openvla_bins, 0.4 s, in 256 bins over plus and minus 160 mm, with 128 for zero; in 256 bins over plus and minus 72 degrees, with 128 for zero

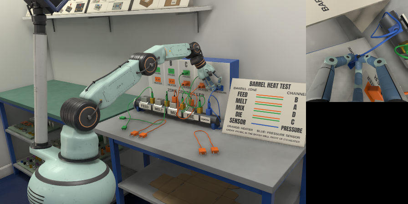R 347 -78 1674, 58 77 27, -76 39 52, 7, tips 0 -15 145, 7 8 144, -4 8 145. Base. Camera 1443, -7 -95 -30

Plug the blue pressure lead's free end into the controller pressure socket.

129 128 128 128 128 128 15 128 105 141 151 144 148 106 145 149 128 128 128
